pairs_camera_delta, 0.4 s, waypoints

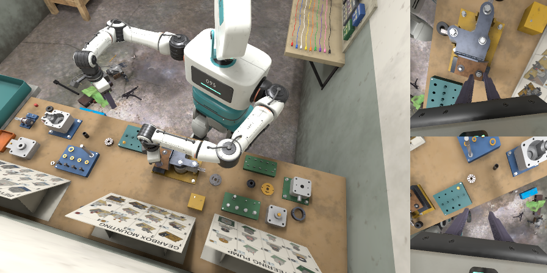R -451 -166 1073, -2 47 88, -66 -67 34, 60. L -216 112 1060, -2 47 88, 18 87 -46, 28. Base. Camera 1090, 2 -47 -88

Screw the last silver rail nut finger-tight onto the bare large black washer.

R: position x=+0 y=+0 z=+0 | L: position x=+21 y=-26 z=-71 rotation rx=+0.4 ry=-2.1 rz=-4.2 grip=+32 | base forward=+0 left=+0 turn_left=+0.0
